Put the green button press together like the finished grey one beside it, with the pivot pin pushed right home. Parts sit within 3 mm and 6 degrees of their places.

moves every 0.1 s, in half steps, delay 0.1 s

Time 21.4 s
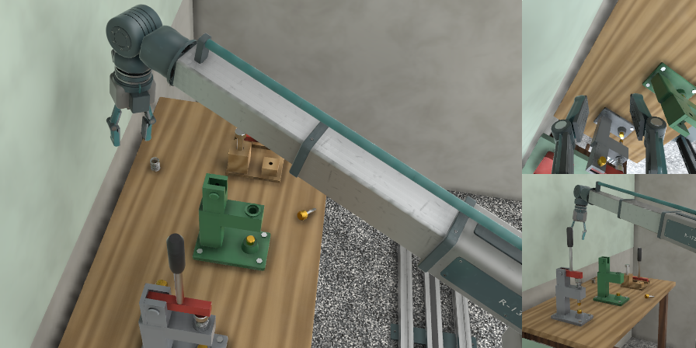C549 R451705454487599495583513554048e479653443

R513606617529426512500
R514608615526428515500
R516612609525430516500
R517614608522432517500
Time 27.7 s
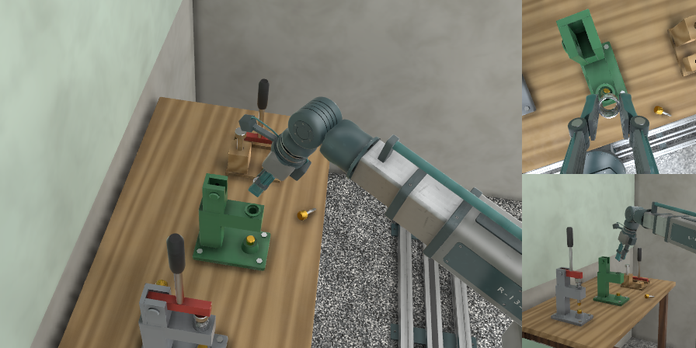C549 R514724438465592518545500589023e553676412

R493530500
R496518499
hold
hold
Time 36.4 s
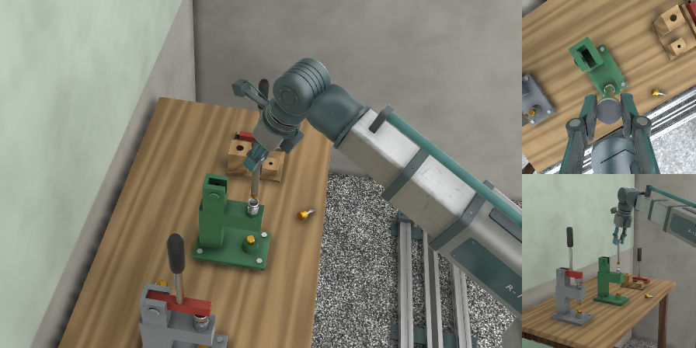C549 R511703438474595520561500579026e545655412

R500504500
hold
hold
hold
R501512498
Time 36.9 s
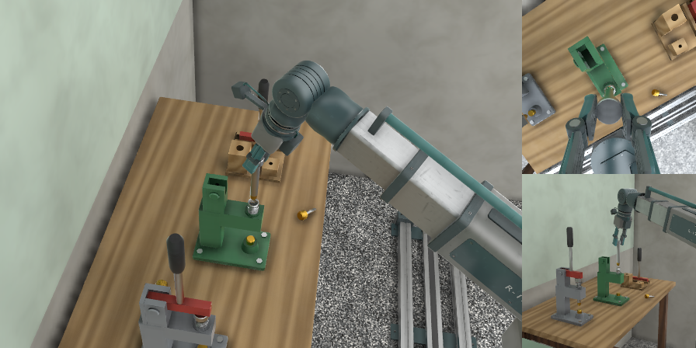C549 R511703438474595520561500579026e545656412

R503526500
R503536500
R503536500
R500530500
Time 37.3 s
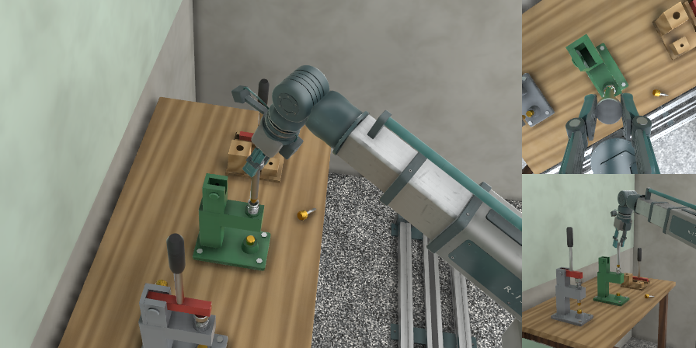C549 R511707438475595520561500579026e545660412

R500524500
hold
hold
hold
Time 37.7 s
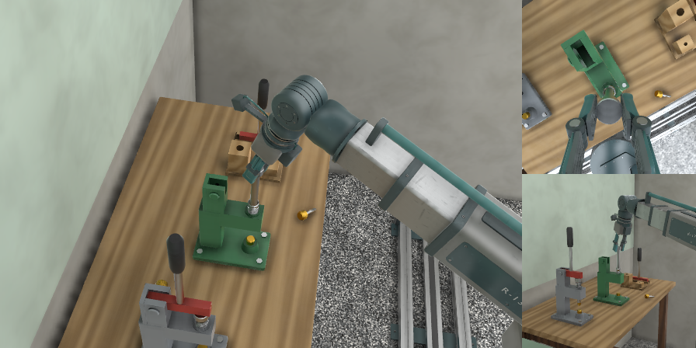C549 R511711438474595520561500579026e545663412

hold
R500512500
R500524500
R500534500
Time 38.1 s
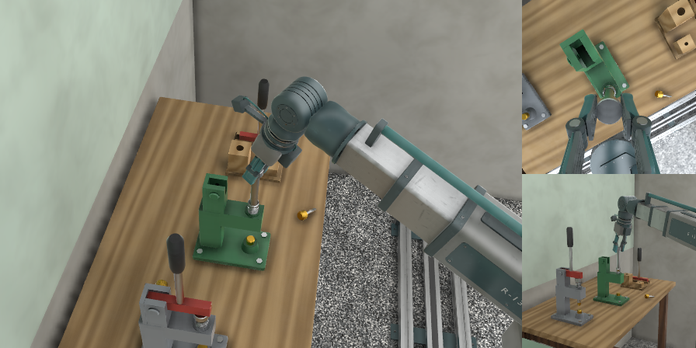C549 R511713438474595520561500579026e545664412

R501534498
R501530498
R501524498
R500514500
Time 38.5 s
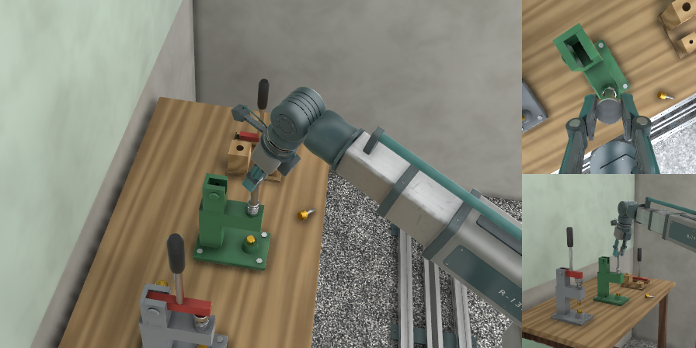C549 R511718438474595520561500579026e546668412

hold
hold
hold
hold
R500516500
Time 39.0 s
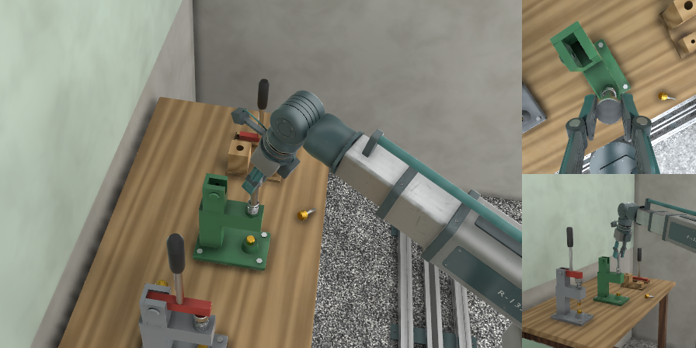C549 R511719438474595520561500579026e546669412

R500534500
R500550500
R500556500
R501556498
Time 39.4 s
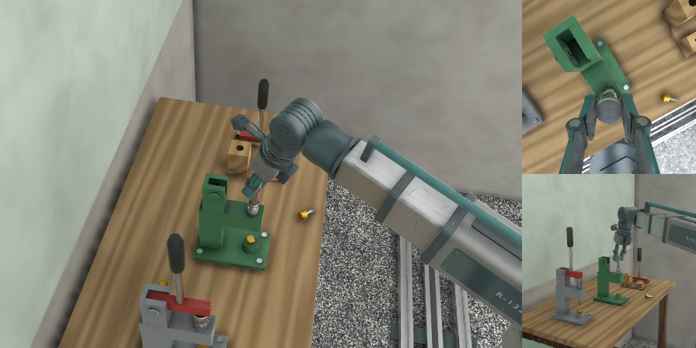C549 R511725438474595520561500579026e546674412

R501554498
R500544500
R500534500
hold
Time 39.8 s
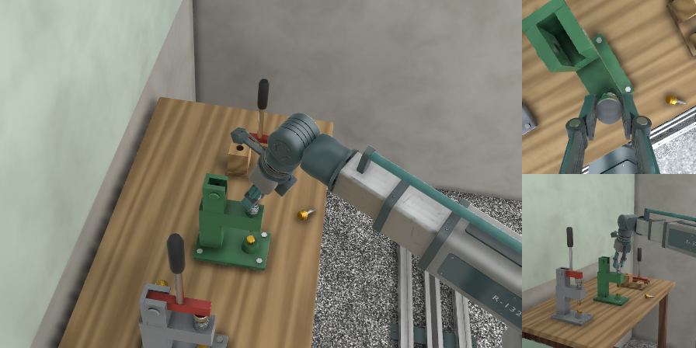C549 R511733438474595520561500579026e546681412

hold
hold
hold
R500500500500498500529
hold
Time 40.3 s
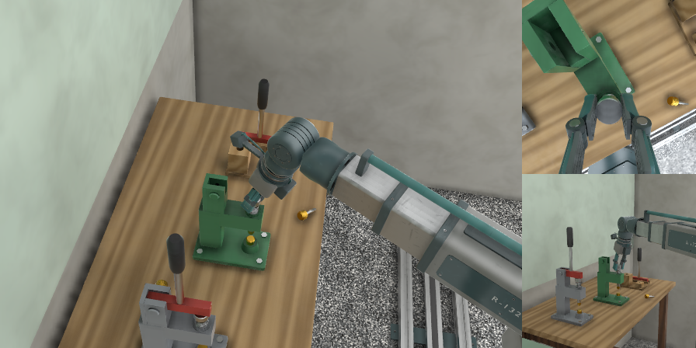C549 R511734438474595520561500579026e546682412

hold
hold
hold
hold
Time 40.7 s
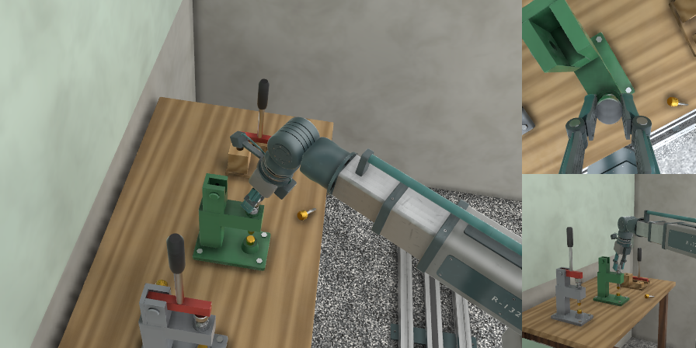C549 R511734438474595520560500580032e546682412

hold
hold
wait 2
R501498498500502500500
R506476495
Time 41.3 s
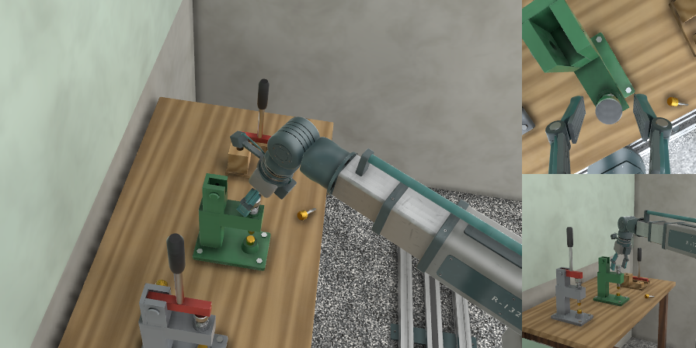C549 R511734438474595520560500580055e546682412

R514452495500508500500
R520434513500520500500
R523428540500534500500
R519440579500552500500
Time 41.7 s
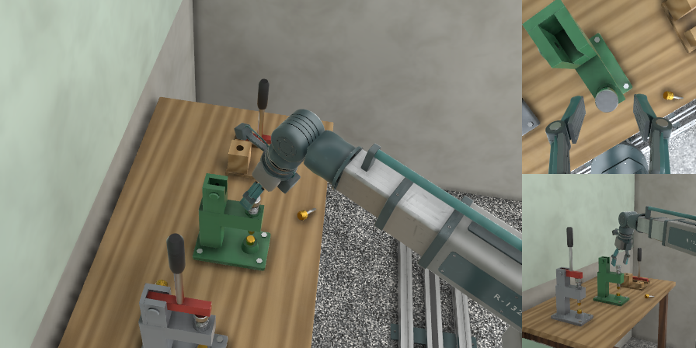C549 R514726439476595522567500574055e547675412

R509454612500568500500
R499474634500582500500
R489486644500592500500
R483498647500598500500
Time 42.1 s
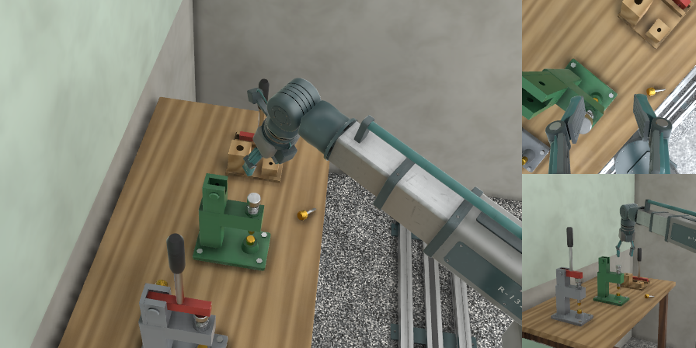C549 R514720458486595529590500543055e541670425

R478504646500602500500
R472512644503602500500
R468516643503602500500
R465522641503600500500
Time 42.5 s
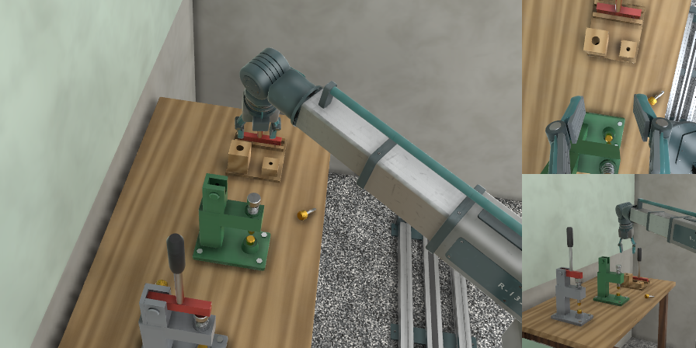C549 R511721480503595532600500491055e527670445

R463526640501596498500
R469532634500590500500
R479538629500580500500
R493542607500562500500
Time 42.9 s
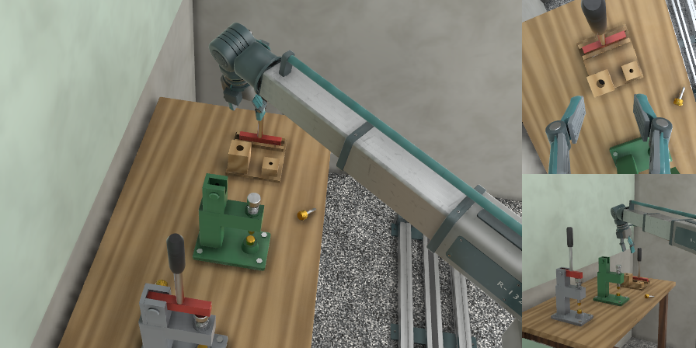C549 R506726501518595527583500445055e513674468

R505538581503546500500
R508526549
hold
R504506508500504500500
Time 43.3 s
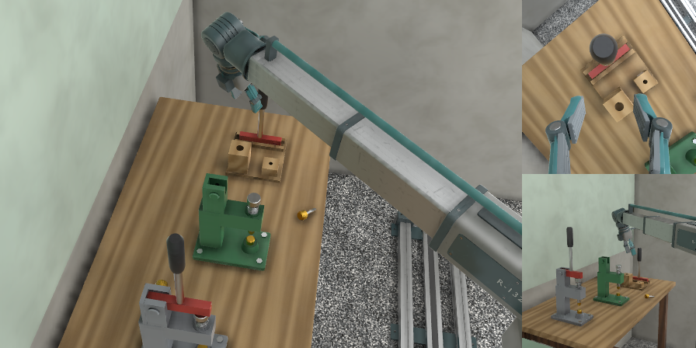C549 R506731511523594523571500429055e510678480

hold
hold
hold
R514516515
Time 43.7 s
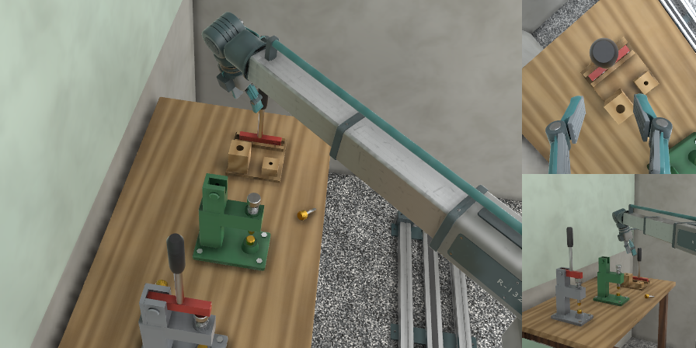C549 R507731512523594523570500429055e510679480

R526532532
R542548547
R548552553
R547548548
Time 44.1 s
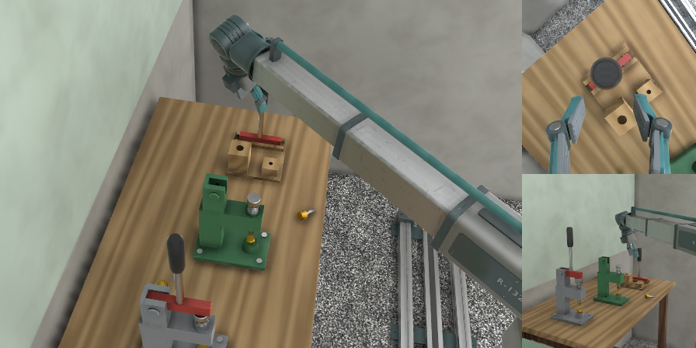C549 R512737517523594523570500429055e515684485

R538540539
R525526526
hold
hold
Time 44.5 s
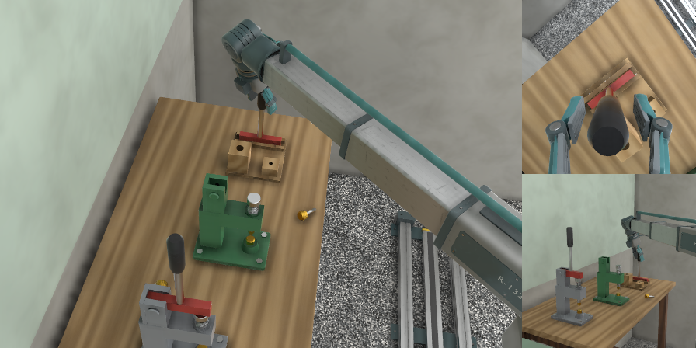C549 R516742522523594523570500429055e519688490

R502502501
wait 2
R500500500500500500460
R500500500500500500460
R500500500500500500460
